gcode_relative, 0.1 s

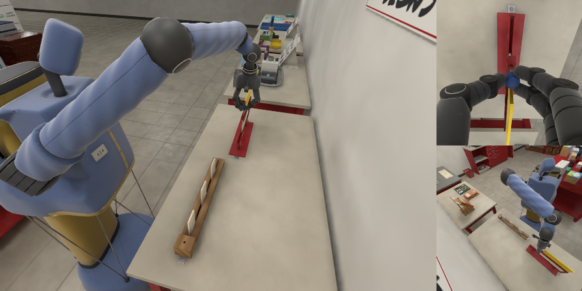R 710 329 1087, -1 15 -99, -99 14 3, 10, tips 0 -15 176, 15 16 178, -15 17 177. Camera 681 -655 1611, -8 78 -62, 99 12 2

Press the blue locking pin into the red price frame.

G91 G1 X0.0 Y0.0 Z0.0 A0.0 B0.0 C0.0 S0.0
